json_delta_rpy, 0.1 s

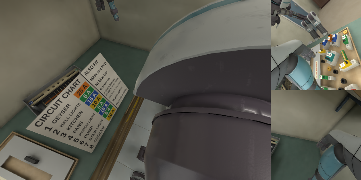R 470 -547 409, 0 0 -100, 87 -49 0, 119, tips 21 -14 152, 30 130 154, 6 130 155. L 669 436 210, 17 -30 -94, 88 48 1, 119, tips 22 14 152, 30 -130 154, 6 -130 154. Base. Head -69 57. Camera 146 -65 617, 19 -50 -84, -93 -36 0

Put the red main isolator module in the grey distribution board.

{"left": {"position": {"x": -0.2, "y": 0.0, "z": 0.5}, "rotation": {"roll": -0.8, "pitch": -0.3, "yaw": -0.9}}}
